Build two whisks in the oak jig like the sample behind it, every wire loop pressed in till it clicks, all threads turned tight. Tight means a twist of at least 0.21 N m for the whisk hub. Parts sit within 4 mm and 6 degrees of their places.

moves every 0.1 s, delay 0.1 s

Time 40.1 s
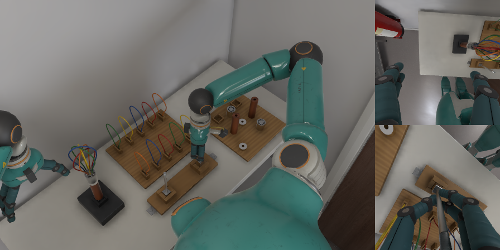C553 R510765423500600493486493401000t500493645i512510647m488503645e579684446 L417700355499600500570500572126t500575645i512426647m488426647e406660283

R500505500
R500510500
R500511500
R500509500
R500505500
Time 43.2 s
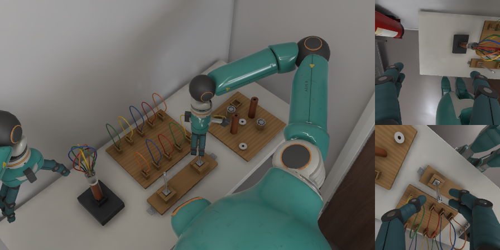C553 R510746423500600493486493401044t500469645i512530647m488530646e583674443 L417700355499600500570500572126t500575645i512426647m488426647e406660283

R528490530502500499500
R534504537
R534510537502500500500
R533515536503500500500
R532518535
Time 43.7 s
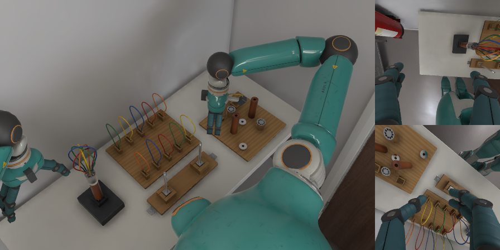C553 R525744440499600496486496401044t500469645i512530647m488530646e600672436 L417700355499600500570500572126t500575645i512426647m488426647e406660283

R530519533502500500500
R528518531502500500500
R524515526502500499500
R519511520
R512507513502500500500
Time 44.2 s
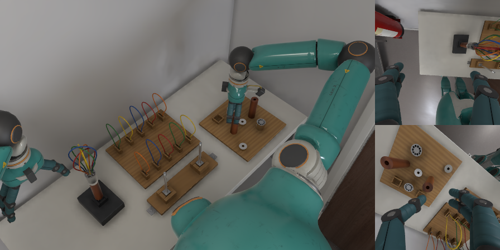C553 R540753456500600498486498401044t500469645i512530647m488530646e607672432 L417700355499600500570500572126t500575645i512426647m488426647e406660283

R507504508
R503502503
R501501501
R500500500
hold
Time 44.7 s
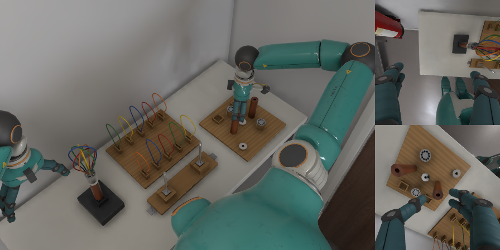C553 R543755459500600500486500401044t500469645i512530647m488530646e608672431 L417700355499600500570500572126t500575645i512426647m488426647e406660283

hold
R498508500
R497515501
R498517501
R499514501
R500511500
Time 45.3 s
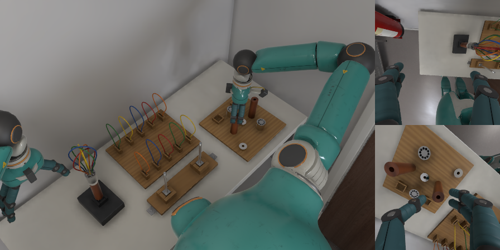C553 R542761459500600500486500401044t500469645i512530647m488530646e606674433 L417700355499600500570500572126t500575645i512426647m488426647e406660283

R500508500
R500504500
hold
hold
Rt500504500i500495500m500496500
Rt500505500m500495500
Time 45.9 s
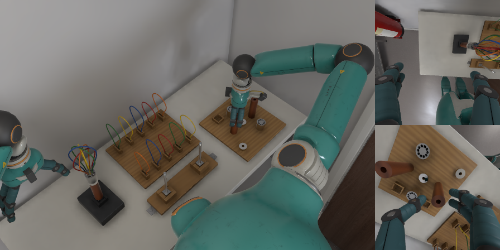C553 R542764459500600500486500401042t500470645i512529647m488529646e606675433 L417700355499600500570500572126t500575645i512426647m488426647e406660283

Rt500505500i500494500
Rt500505500i500494500m500495500
Rt500505500i500494500m500495500
Rt500505500i500494500
Rt500505500i500494500m500495500
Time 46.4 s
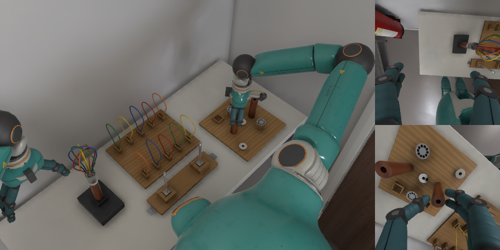C553 R542764459500600500486500401026t500478645i512520647m488521646e606675433 L417700355499600500570500572126t500575645i512426647m488426647e406660283

Rt500505500i500494500m500496500
Rt500505500i500494500m500495500
Rt500501500i500497500m500495500
Rt500503499i500497499m500498500
Rt500509496i500493497m500495498
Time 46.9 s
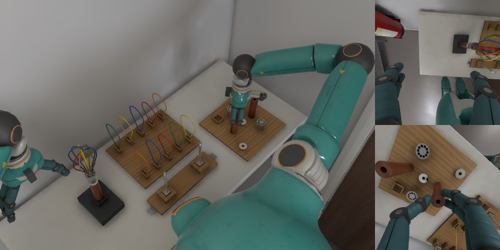C553 R542763459500600500486500401018t500481646i512516647m488517647e606675433 L417700355499600500570500572126t500575645i512426647m488426647e406660283

Rt500515494i500489495m500491496
Rt500512495i500491496m500493497
R500499500i500491497m500493497
R500491500t500511496
R500481500
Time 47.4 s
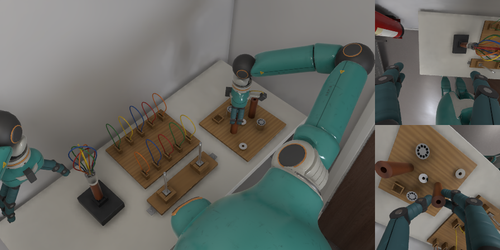C553 R542762459500600500486500401016t500483645i512515647m488517646e606674433 L417700355499600500570500572126t500575645i512426647m488426647e406660283

R501476500
R500474499
R496471496
R490468490
R481470481500499500500
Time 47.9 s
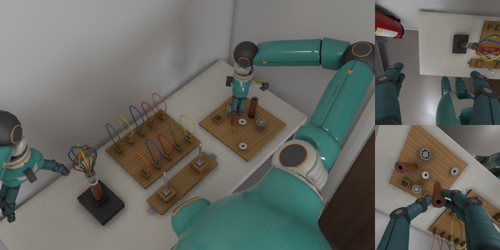C553 R540747457500600500486500401016t500483645i512515647m488517646e608671431 L417700355499600500570500572126t500575645i512426647m488426647e406660283

R473473473499498500500
R469475470499497500500e483498510
R469476469e479496511
R469475468500498500500
R470476469500498500500
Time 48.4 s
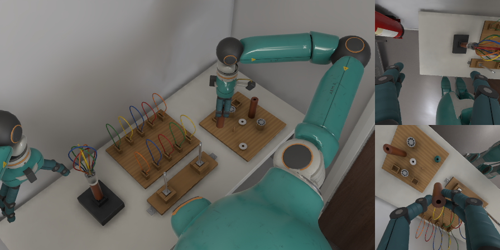C553 R525733441500600500490500400016t500483645i512515647m488517646e599669436 L417700355499600500570500572126t500575645i512426647m488426647e406659283

R469477469500498500500
R468479468499497500500
R467486466499497500500
R465492465499498500500
R464496464500498500500e453497509
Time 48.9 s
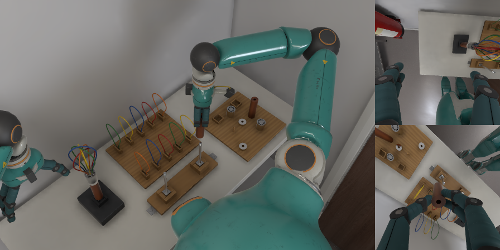C553 R507724424500600500495500400016t500483645i512515647m488517646e579669443 L417700355499600500570500572126t500575645i512426647m488426647e406659283

R464498464500497500500e451495505
R465498464499497500500
R465498465499498500500
R467499467500498501500
R470499469500498501500
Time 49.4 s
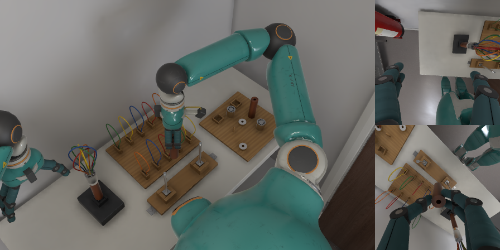C553 R488723404501600500499500400016t500483645i512515647m488517646e552667443 L417700355499600500570500572126t500575645i512426647m488426647e406659283

R476501475499498501500
R482504481499498500500
R490506490
R496506496
R499504500500500501500
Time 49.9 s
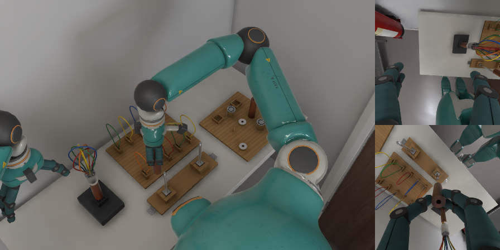C553 R479725396501600499501499400016t500483645i512515647m488517646e540668440 L416700355499600500570500572126t500575645i512426647m488426647e406659283

hold
hold
hold
hold
R506502501
R512503501
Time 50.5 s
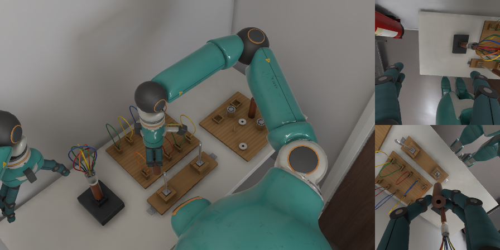C553 R480725396500600500502500400016t500483645i512515647m488517646e541668441 L416700355499600500570500572126t500575645i512426647m488426647e406659283

R513503501
R511502501
R506502501
R502503500
R500504500
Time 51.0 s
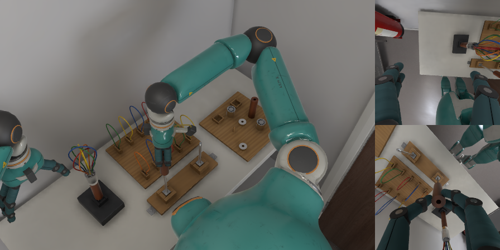C553 R485727397500600500502500400016t500483645i512515647m488517646e545669442 L417700355499600500570500572126t500575645i512426647m488426647e406659283

R500504500
R500503500
R500503500
hold
hold
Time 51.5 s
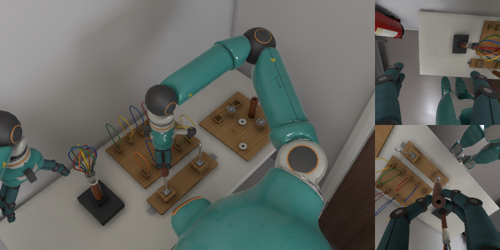C553 R485729397500600499502499400016t500483645i512515647m488517646e544670442 L417700355499600500570500572126t500575645i512426647m488426647e406659283

hold
R500512500
R500524500
R500533500e497514503
R499536500e496516503
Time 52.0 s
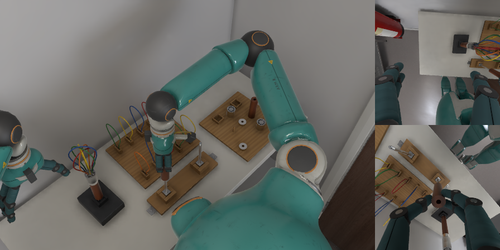C553 R485737397500600500502500400016t500483645i512515647m488517646e544674443 L417700355499600500570500572126t500575645i512426647m488426647e406660283

R500538500e496519503
R500534500
R500527500i500489496m500492497
R500521500i500490497m500492498
R500514500500501500500
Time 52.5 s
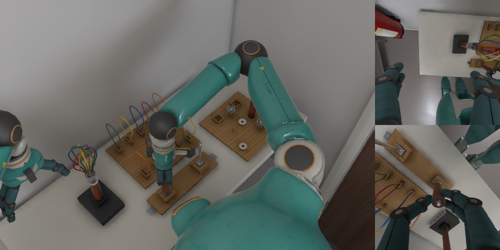C553 R485754397500600500502500400016t500483645i512515647m488517646e542683444 L417700355499600500570500572126t500575645i512426647m488426647e406660283

R500509500
R500505500
hold
Rt500512496i500489496m500491497
Rt500513495i500488495m500490496
Rt500511496i500490496m500492497
Rt500504499i500497499m500498499
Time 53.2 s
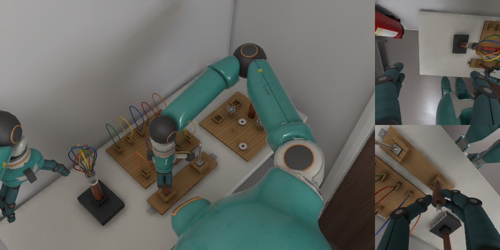C553 R485756397500600499501499400016t500483645i512515647m488517646e541684444 L417700355499600500570500572126t500575645i512426647m488426647e406660283

Rt500499500i500501500m500501500
Rt500498500i500502500m500502500
R500501500t500497499i500504500m500503500
Rt500496500i500504500m500504500
Rt500488500i500514500m500512500
Rt500490500i500512500m500510500
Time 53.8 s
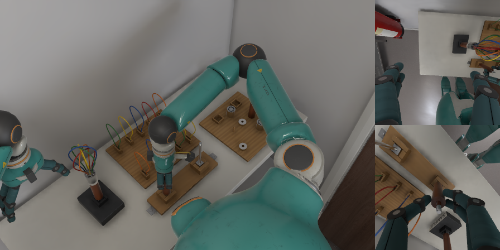C553 R485757397500600499501499400029t500476645i512521647m488523646e541685444 L417700355499600500570500572126t500575645i512426647m488426647e406660283

Rt500493500
hold
Ri500501500
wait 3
R500498500
R500488500
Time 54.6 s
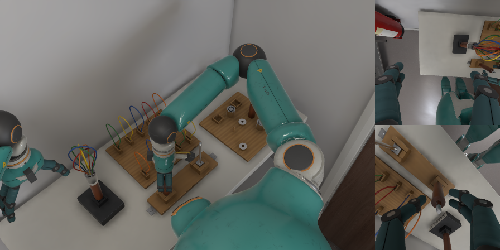C553 R485756397500600500501500400043t500470645i512530647m488530646e541684444 L417700355499600500570500572126t500575645i512426647m488426647e406660283

R501476501
R504466504
R509464509
R520476521
R531492532e549491505
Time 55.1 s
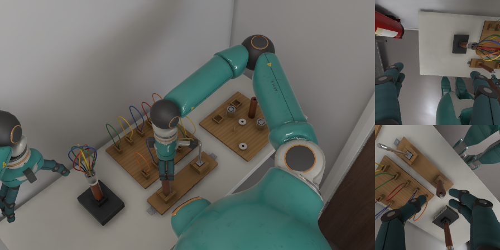C553 R491741403500600499501499400043t500470645i512530647m488530646e550676445 L416700354500600500570500572126t500575645i512426647m488426647e406660283

R536500538
R536501538
R536501538
R536500539
R536500539
